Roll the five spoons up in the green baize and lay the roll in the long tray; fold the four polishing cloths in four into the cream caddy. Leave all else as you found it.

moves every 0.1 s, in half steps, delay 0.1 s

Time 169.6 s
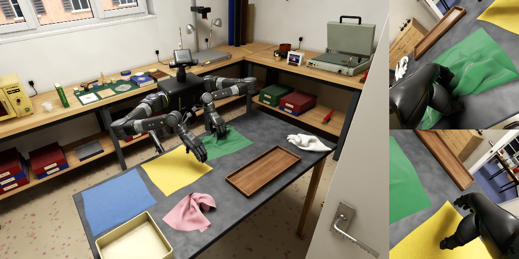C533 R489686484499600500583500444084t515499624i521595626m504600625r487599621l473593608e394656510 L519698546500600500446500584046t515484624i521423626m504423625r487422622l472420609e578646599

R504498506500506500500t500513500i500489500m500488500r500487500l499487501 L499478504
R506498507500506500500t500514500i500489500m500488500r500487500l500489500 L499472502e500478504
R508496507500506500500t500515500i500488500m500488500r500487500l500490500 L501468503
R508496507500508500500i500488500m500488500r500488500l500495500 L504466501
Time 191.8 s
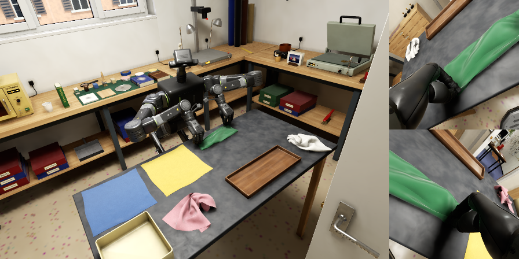C533 R493698529500600500563500422000t514545624i522548625m504553626r487547622l472549610e412657505 L536697572497600505441495580000t513452623i521453624m506448627r487453622l472451609e593645627

Lt507471484
hold
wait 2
Lt503506502i500498501m501501499r500498500
Li500496501r500496500l500496500
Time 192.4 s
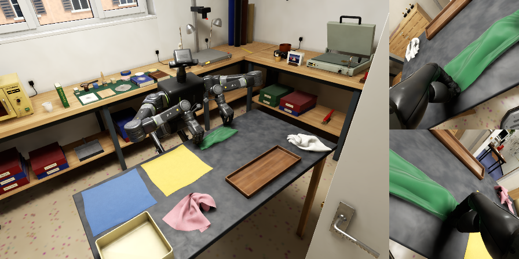C533 R493698529500600499563500422000t514545624i522548625m504553626r487547622l472549610e412657505 L536697572497600505441494580000t512451622i521453624m503448627r487453622l472451609e593645627

hold
Lt503493497i500504498m501504497
Ll500499500
Lt502498499i500502499m500503498
Lt502501500i500501500m500502499
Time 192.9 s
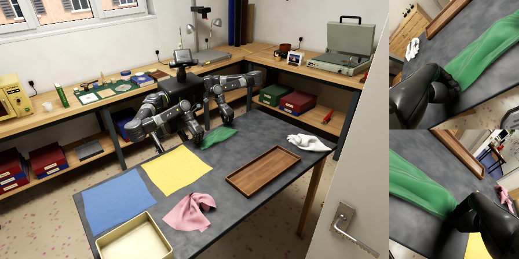C533 R493698529500600499563500422000t514545624i522548625m504553626r487547622l472549610e412657505 L536697572497600505441495580000t513453622i522450625m504447626r487449622l472447609e593645627

hold
Lt501501500i500501500m500502499 B494500500
B483500500
Lt502498500i499504499m500504499r500504500l500502500 B474500500
Lt503485494i498512495m501508497l500504500 B476500500
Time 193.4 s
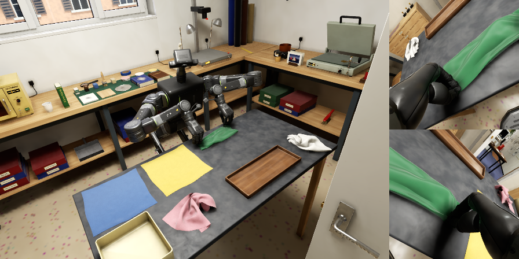C533 R492698531499600500563501422000t514545624i522548625m504553626r487547622l472549610e410657507 L535698573497600505441494580000t512454622i523450626m503448626r487449622l472447609e591645629

Lt505473487i497518492m501511495 B487500500
Lt506470484i496519491m501511494
L508506490502500501500t502501500i499498500m501501498r500496500l500498500
Lt502508502i502494502m502500500l500496500
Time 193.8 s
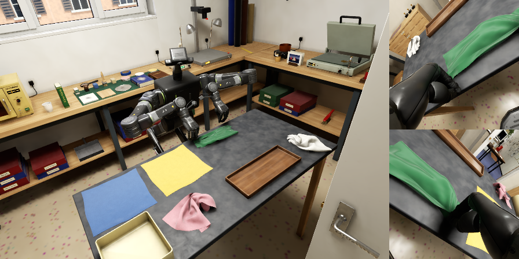C533 R487698538500600499563500422000t514545624i522548625m504553626r487547622l472549610e406657513 L530697580497600504441495580000t511450622i521455624m501449626r487453622l472451609e587645634

hold
Lt502501500i501498501m501502499
R498496506 Lt502502500i501497501
L500498500t501502500m500501499
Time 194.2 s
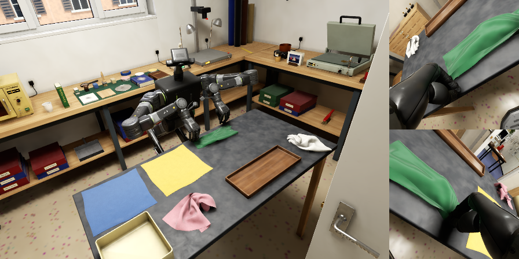C533 R488698537500600499563500423000t514545624i522548625m504553626r487547622l472549610e406657513 L530697580497600505441495580000t512454622i522452625m503448627r487449622l472447609e587645634

Lt501501500i501498501
hold
hold
hold
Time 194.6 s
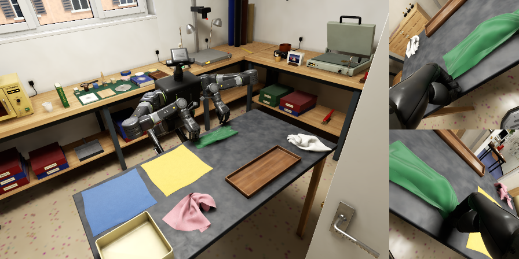C533 R488698537500600500563500422000t514545624i522548625m504553626r487547622l472549610e407657513 L530698579497600505441494580000t512453621i523452625m503448626r487449622l472447609e587645634

hold
Li501498501
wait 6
Lt500502500
hold
hold
hold
hold
hold
Lm501502499
hold
hold
hold
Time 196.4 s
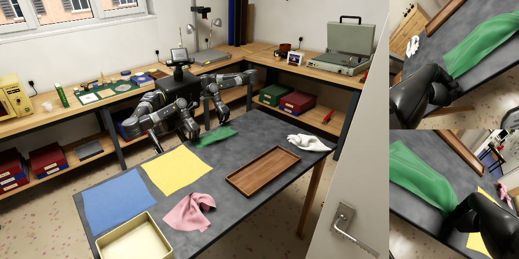C533 R488698537500600499563500422000t513545624i522548625m504553626r487547622l472549610e407657513 L530697580497600505441495580000t512454621i524451625m503448626r487449622l472447609e587645634

hold
hold
hold
hold
hold
hold
hold
hold
hold
Lm500501499
hold
Lm500501500
hold
hold
hold
hold
hold
hold
hold
hold
Lm500501499
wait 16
Lt501500500
hold
hold
hold
hold
Lm501502499
hold
hold
hold
hold
hold
hold
Lt500501500
hold
hold
hold
hold
hold
hold
Lm500501500
hold
hold
hold
hold
hold
hold
hold
Li500499500
hold
Lm500502499
hold
hold
Li501497501
hold
hold
hold
hold
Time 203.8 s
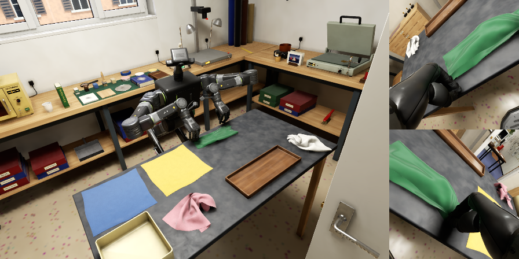C533 R488698537500600499563500422000t513545624i522548625m504553626r487547622l472549610e407657513 L530697580497600505441495580000t512455621i523452625m503449626r487449622l472447609e587645634

hold
Rt505527485i497485492m501489494r500502500l500501500
Rt503510494i499498498m500498497r500509501l499505500
Rt502491500i499511501m500507499r500512500l500514500
Rt501485501i500514501m499509499r500514500
Rt502482502i500513501m500510500r500510500
Rt501489501i500507500m500506500r500506500l500506500
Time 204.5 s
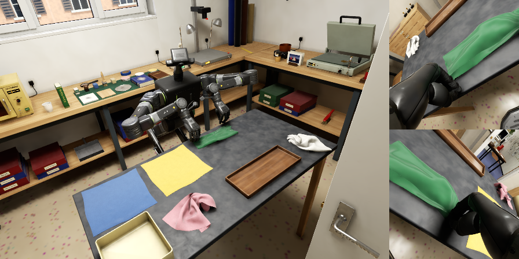C533 R488698537500600499563500423003t514540623i521556625m504559625r487558622l472560610e407657513 L530697580497600505441495580000t512455621i523452625m503449626r487449622l472447609e587645634

Rt500497500m500502500
hold
Rm500499500
hold
hold
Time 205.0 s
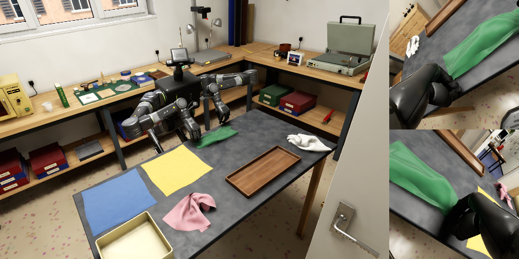C533 R488698537500600499563500422018t515530624i521563625m504563625r487564622l472566610e407657513 L530697580497600505441495580000t512455621i523452625m503449626r487449622l472447609e587645634

hold
R499496502
R499494502 L500496500500502500500
R499488502 L499492497
R497482501 L498488495500504500500
R494476500 L497486492498506499500
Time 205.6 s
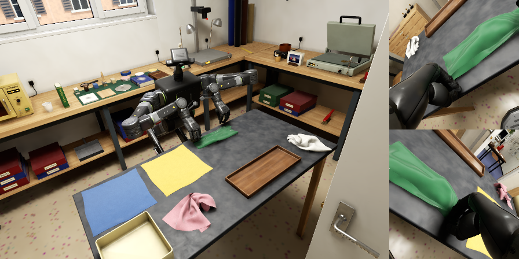C533 R488697537500600500563500422018t515530624i521563625m504563625r487564622l472566610e407657513 L530697579497600505441494581000t512455621i523452625m503449626r487449622l472447609e587645634

R491472496501498498500 L498484489498510499500
R485470488501496498500 L495484485498512499500
R481472478500492500500 L494488483496512499500
R473474469500490500500 L490492481496514499500
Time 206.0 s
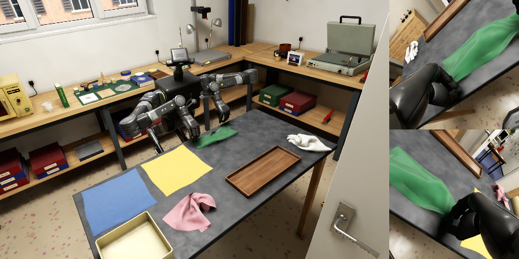C533 R486692536500600500564500423018t515530624i521563625m504563625r487564622l472566610e404655513 L530694577498600504446495584000t512455621i523452625m503449626r487449622l472447609e587644634

R469474463500488500500 L489494479494516498500
R468476456500488500500 L490496477494516498500
R469478452500486500500 L490496477494514498500
R474484450500486500500 L491498478498512499500
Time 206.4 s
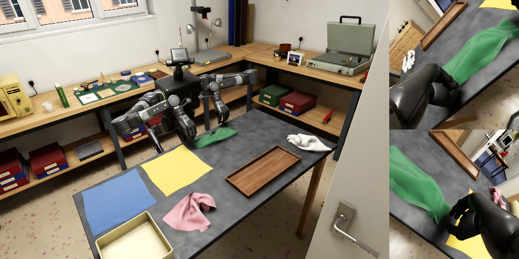C533 R480687527500600500571500429018t515530624i521563625m504563625r487564622l472566610e388655518 L528693572500600501456499590000t512455621i523452625m503449626r487449622l472447609e586645632

R479488447500486500500 L491498478498508499500
R483492444500486500500 L492500476498506499500
R483492444500484500500 L491502478498506499500
R486494448498484499500 L493502478
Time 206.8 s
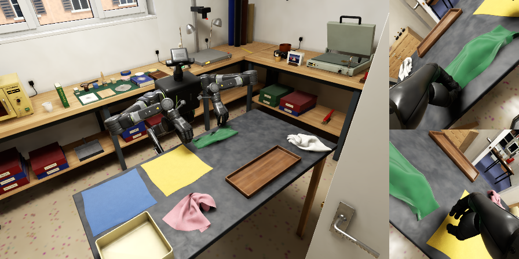C533 R476685516500600500577500437018t515530624i521563625m504563625r487564622l472566610e380656522 L526693566500600500461500592000t512455621i523452625m503449626r487449622l472447609e585645629

R488494453498486499500 L494500481500504500500
R492496465500490500500 L497498486
R494496476500494500500 L497498492
R498496489 L499498497
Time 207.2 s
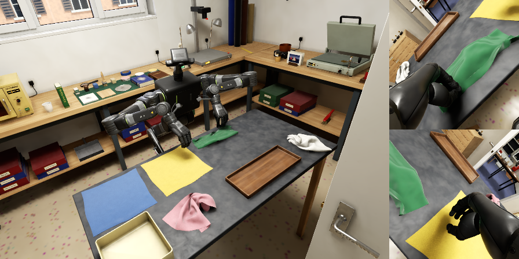C533 R474685508500600500582500443018t515530624i521563625m504563625r487564622l472566610e377656523 L525694563501600500464500593000t512455621i523452625m503449626r487449622l472447609e584646627

R499496497
hold
hold
hold
Li500499501
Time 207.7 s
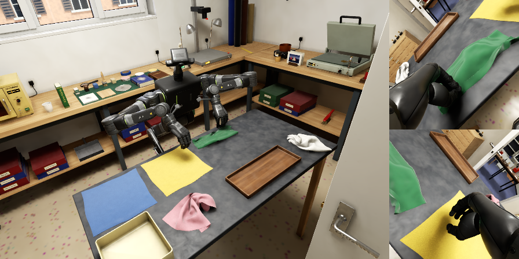C533 R473684506500600500583500444018t515530624i521563625m504563625r487564622l472566610e377656523 L525694562501600500464500593000t512455621i523452625m503449626r487449622l472447609e584646626

hold
R502498505 L501500503
hold
hold
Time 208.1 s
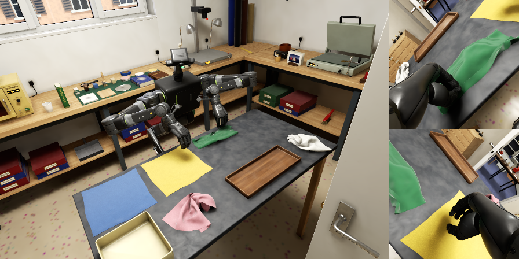C533 R473684506500600500583500444018t515530624i521563625m504563625r487564622l472566610e377656523 L525694562501600500464500593000t512455621i523451625m503449626r487449622l472447609e584646626

hold
L501500503t500500501
L501502503i499500500
L501508503
L500514504499502502500
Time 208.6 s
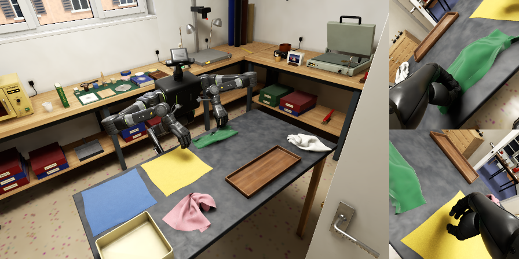C533 R473685507500600500583500444018t515530624i521563625m504563625r487564622l472566610e377657523 L525695562501600500464500593000t512455622i523450625m503449626r487449622l472447609e584646626

L499518504
L499516502t501494499i499507498m501505498r500504500l500504500e500504500
L499512502t503481493i498514495m501508496
L501506503t505470485i497519491m502512494
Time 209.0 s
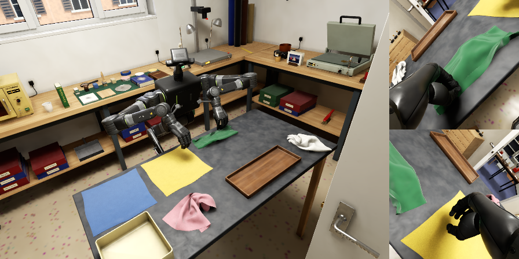C533 R473685507500600500583500444018t515530624i521563625m504563625r487564622l472566610e377657523 L525698562500600500464500593000t513453622i524453625m503449626r487451622l472449609e585648627

Lt505471484
L501502503t505473485i496511494
Li498514493
Li499515492
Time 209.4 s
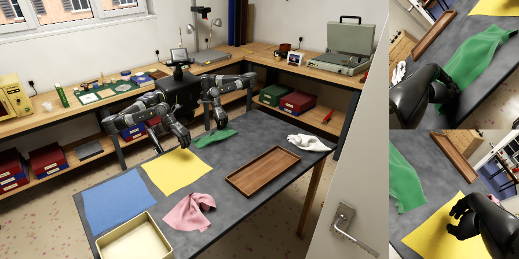C533 R473684507500600500583500444018t515530624i521563625m504563625r487564622l472566610e377657523 L525699562500600500464500593000t511450621i520456623m506446627r487453622l472451609e585648627

hold
Lt508473485
Lm498515492
hold
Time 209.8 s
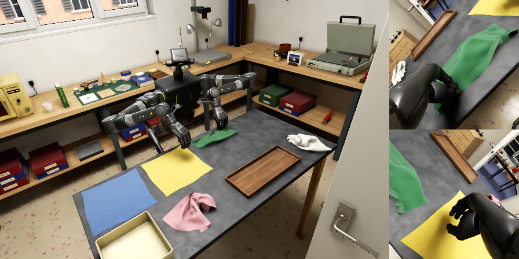C533 R473685507500600500583500444018t515530624i521563625m504563625r487564622l472566610e377657523 L525699562500600500464500593000t512449621i521456623m506446628r487453622l472451609e585648627

hold
L499500502m504513493
hold
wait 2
L501500503
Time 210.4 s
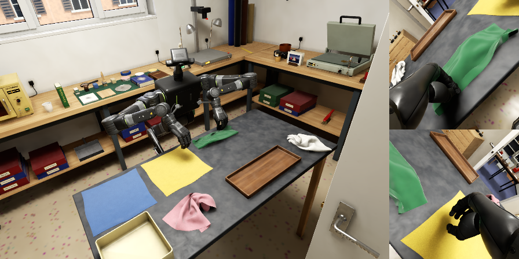C533 R473685507500600500583500444018t515530624i521563625m504563625r487564622l472566610e377657523 L525699562500600500464500593000t511448621i520457623m501448627r487453622l472451609e585648626

hold
hold
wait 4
L500500506
L498500510
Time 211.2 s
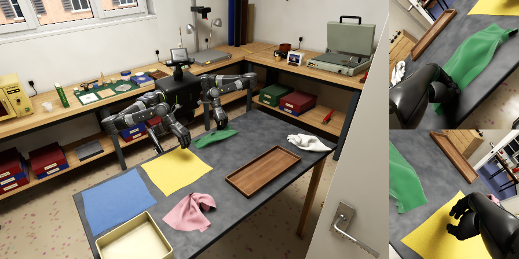C533 R473685506500600500583500444018t515530624i521563625m504563625r487564622l472566610e377657523 L525699562500600500464500593000t511448621i520457623m501448627r487453622l472451609e585648626

L497502514
L494500515
L494500515
L494502517
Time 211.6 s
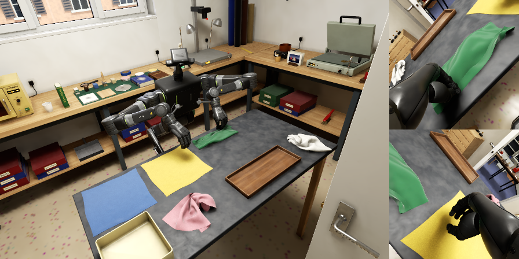C533 R473685507500600500583500444018t515530624i521563625m504563625r487564622l472566610e377657523 L524700564500600500464500593000t511448621i520457623m501448627r487453622l472451609e585648627

L496502518
L496502518
L496502518
L496502518
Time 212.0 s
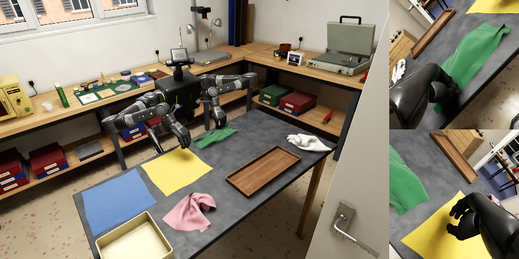C533 R473685507500600500583500444018t515530624i521563625m504563625r487564622l472566610e377657523 L523700567500600500464500593000t511448621i520457623m501448626r487453622l472451609e585649627

L496502516
L496502516
L496502518
L496502518
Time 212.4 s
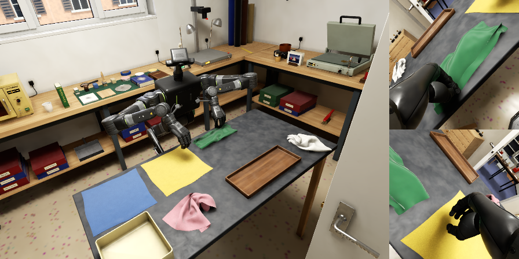C533 R473685506500600500583500444018t515530624i521563625m504563625r487564622l472566610e377657523 L522700570500600499464500593000t511448621i520457623m501448626r487453622l472451609e585649628

L497502514
L498502510
L499502508
hold
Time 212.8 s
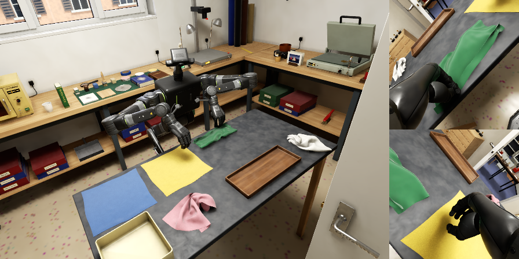C533 R473685506500600500583500444018t515530624i521563625m504563625r487564622l472566610e377657523 L521700572500600499464500593000t511448621i520457623m501448626r487453622l472451609e585649628

hold
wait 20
Rt500499500i500501500m500501500r500501500l501501500
Rt500493500i500507500m500507500r500507500l501506500 L501500503t507482490i499508496m503508495r500496501l499496501
R503498503t500488500i500513500m500512500r500511500l501511500 L501496503t504508501i501486503m502489500r499481502l496482504
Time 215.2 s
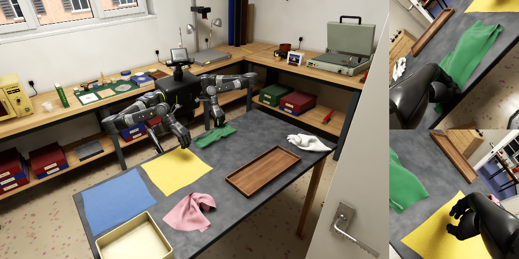C533 R473685506500600500583500444019t515530624i521563625m504564625r487564622l472567610e377657523 L521700572500600500464500593000t511448621i520457623m501448626r487453622l472451609e585649628

R504498506t500484500i500517500m500516500r501512500l500514500 L499488502t504532505i501463504m501471501r498466502l499467502
R506496507t500482500i500518500m500518500r501514500l500518499e505492498 L499480502t503546504i502458503m501470501r499463499l502470499
R509496510500502500500t500485500i500514500m500514500r500515500 L502474501i502464502m502476499r501476498l503478496
R515496512501504498500t500491500l500508499 L504472500500498500500t501523499i499484498m502487498r502489497l502488497
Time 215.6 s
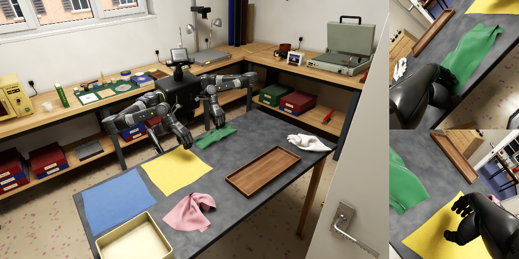C533 R474684507500600500583500444057t515512624i522583626m504583625r488580622l473585609e377656523 L521697572500600500464500593045t514480626i522421627m502420627r485418623l472420612e585647628

R521498519503506499500 L508472495499496502500l501493498
R528498523503506497500l500501500 L512474490499496504500l500494498
R538498529506508496500r500501500l500501500 L516478485497494507500l500497499
R545498534507510494500 L520480482497494507500
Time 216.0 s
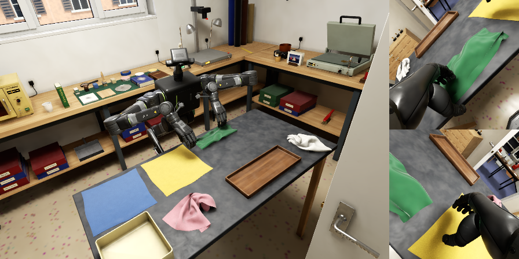C533 R480684511502600502580500440068t515505624i522588626m504588625r487588622l472590609e383656520 L523692569497600499462500592068t515495624i521412626m504411626r487412621l473410609e586645630

R548498537507510494500 L520480480497492507500
R546498537506510496500 L523480479495492507500
R544498536506510496500 L521484478495492507500
R543500533506508496500 L521486478495494507500
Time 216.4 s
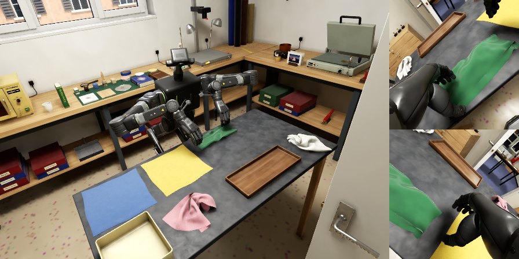C533 R488684517505600506576500435068t515505624i522588626m504588625r487589622l472591609e390656517 L527689565493600497457500590068t515495624i521412626m504411626r487412621l473409609e586645632

R541502533504506495500e545496487 L521490478497496507500
R542502531504506495500e543494488 L521494478498496506500
R539502532504506495500 L520496480497498503500
R538504529503504497500 L519498479497498503500
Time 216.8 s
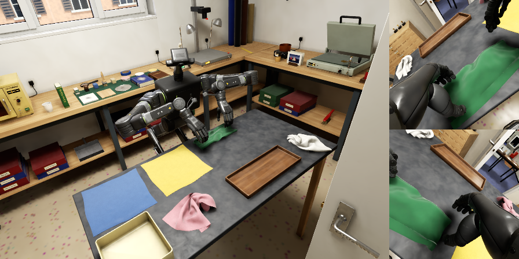C533 R497685523509599509573500432068t515505624i522588626m504588625r487589622l472591609e399655514 L531688560489599495455499589068t515495624i521412626m504411626r487412621l473409609e587646634

R536504529503504497500 L519500479497498503500
R537504527503504497500 L519500479499498504500e502500505
R535504526503504497500 L518500481499498504500
R531506525501504496500 L517500483497498503500
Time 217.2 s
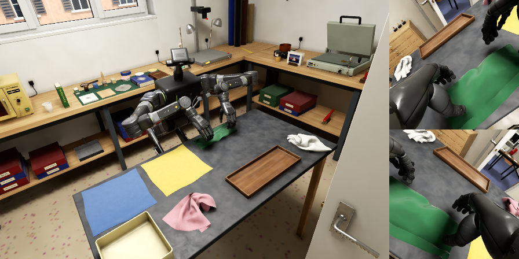C533 R505687529511599512571500429068t515505624i522588626m504588625r487589622l472591609e410655512 L535688555486599494454499589068t515495624i521412626m504411626r487412621l473409609e588647635

R524510522 L511506487497498503500
R517514517501502498500 L508510490
R507516509 L504514495
R503514503 L501514498
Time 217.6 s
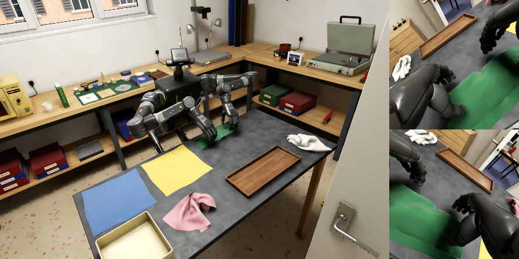C533 R509689532513598512570500428068t515505624i522588626m504588625r487589622l472591609e414656512 L537689553485599492453500588068t515495624i521412626m504411626r487412621l473409609e588649636

R499510502 L499512502
R499506502 L497506501
L499502502
hold
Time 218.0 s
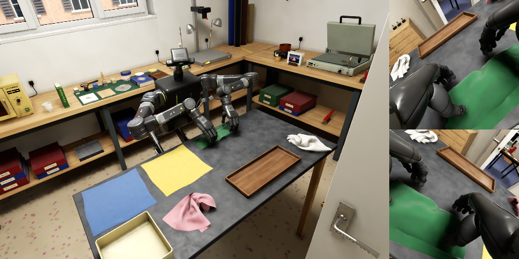C533 R509691532513598512570500428068t515505624i522588626m504588625r487589622l472591609e414658512 L537692553485599492453500588068t515495624i521412626m504411626r487412621l473409609e588650635

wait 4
R498498499 L497498501
hold
hold
hold
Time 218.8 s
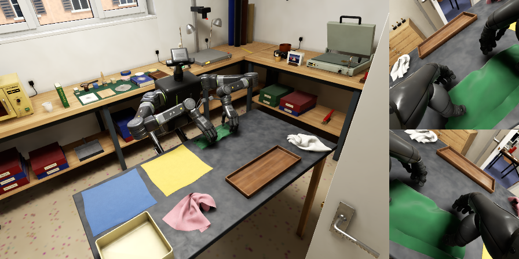C533 R509691532513598512570500428068t515505624i522588626m504588625r487589622l472591609e414658512 L537692553485599492453500588068t515495624i521412626m504411626r487412621l473409609e588650635

hold
R497502501 L497500501
R497506501 L497504501
R499510502 L499508502
R499510502 L499510502
R499510502 L499510502
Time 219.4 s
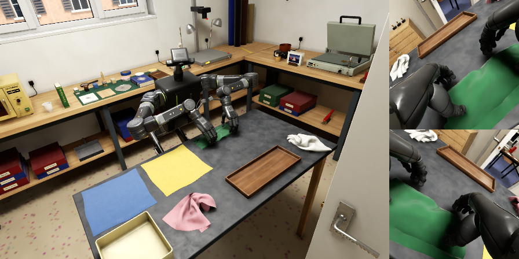C533 R509693532513598512570500428068t515505624i522588626m504588625r487589622l472591609e414659512 L537693553485599492453500588068t515495624i521412626m504411626r487412621l473409609e588651635

R499510502 L499510502
R499512502 L499510502
R499512502 L499510502
R499510502 L499508502
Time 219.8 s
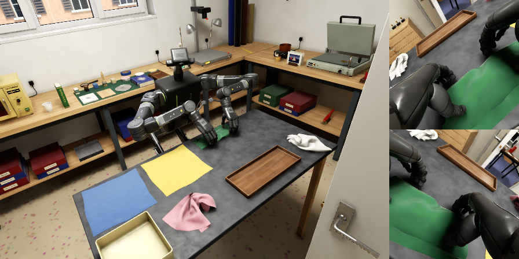C533 R509695532513598512570500428068t515505624i522588626m504588625r487589622l472591609e414661512 L537696553485599492453500588068t515495624i521412626m504411626r487412621l473409609e588653635

R497510501 L499508502
R497510501 L499510502
R499510502 L499510502
R499510502 L499508502
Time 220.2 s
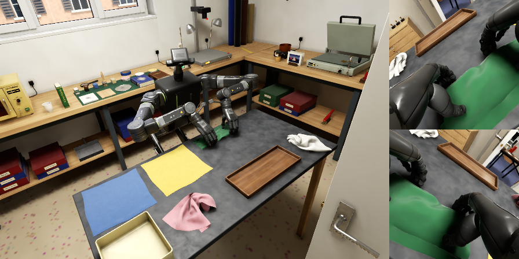C533 R509697532513598512570500428068t515505624i522588626m504588625r487589622l472591609e413662512 L537697553485599492453500588068t515495624i521412626m504411626r487412621l473409609e588654635

R499506502e500498500 L499506502
R499502502
hold
hold
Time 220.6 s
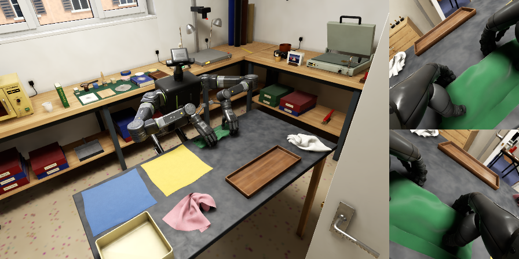C533 R509699532513598512570500428068t515505624i522588626m504588625r487589622l472591609e413662512 L537699553485599492453500588068t515495624i521412626m504411626r487412621l473409609e588655635

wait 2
Rt500505500i499496500m500496500r500496500l500496500 Lt500495500i500503500m500504500r500504500l500504501
R500498500t500506500i499495500m500495500r500495500l500495500 L500500500i500504500m500505500r500506500l500505501
Rm500495500l500495500 Lt500494500i500504500m500505500l500505500
R501498498t500505500i500495500m500495500r500495500l500495500 L501498498t500495500i500504500m500505500r500505500l500504500
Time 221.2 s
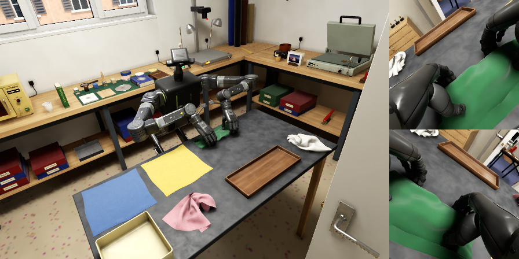C533 R509699532513598512570500428059t515510624i521584626m504584625r487584622l473585609e413662512 L537699553485599492453500588061t515491624i521415626m504416626r487417621l473414610e588655635

Rt500504500i500495500m500495500r500495500l500494500 L501498498t500495500i500505500m500505500r500505500l500503500
R501498498t500504500i500495500m500495500r500495500l500494500 Lm500505500r500505500l500504500
Rt500504500i500495500m500495500r500495500l500494500 Lt500496500i500505500m500505500r500505500l500504500
Rt500504500i500495500m500495500r500495500l500494500 Lt500496500i500505500m500506500r500505500
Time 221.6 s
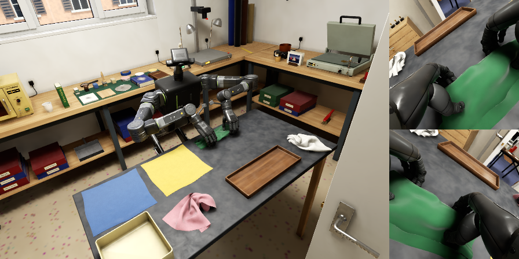C533 R509699531513598512570500428050t515514624i521579626m504579625r488579622l472579609e413662512 L537699552485599492453500588052t515487624i521420626m504421626r487422621l473418609e588655635

Rt500504500i500495500m500495500r500495500l500494500 Lt500496500i500505500m500506500r500505500l500504500
Rt500504500i500495500m500495500r500495500l500495500 Lt500496500i500505500m500506500r500505500
Rt500504500i500495500m500495500r500495500l500495500 Lt500496500i500505500m500506500r500505500l500504500
Rt500504500i500494500m500495500r500495500l500495500 Lt500496500i500506500m500506500r500505500l500504500
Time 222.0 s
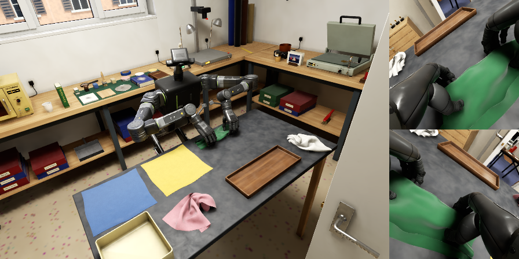C533 R509699531513598512570500428041t515517624i521573626m504573625r488573622l472572609e413662512 L537699552485599492453500588041t515482624i521425626m504427626r487428621l473423609e588655635

Rt500505500i500494500m500495500r500495500l500495500 Lt500496500i500506500m500506500r500504500l500504500
Rt500505500i500494500m500495500r500494500l500495500 Lt500496500i500506500m500506499r500504500l500504500
Rt500506500i500493500m500494500r500494500l500495500 Lt500495500i500506500m500506499r500504500l500504500
Rt500502499i500493499m500494499r500494500l500495500 Li500507499m500507499r500504500l500504500
